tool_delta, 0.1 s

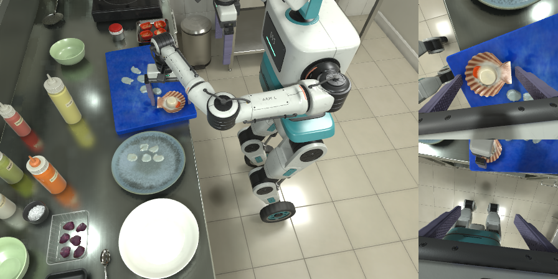R 47 645 828, 0 100 0, -17 0 99, 128. L -142 841 763, 0 100 0, -100 0 -7, 126. Camera 885, 0 82 57, 100 0 0

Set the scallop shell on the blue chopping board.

R500500500 L500500486
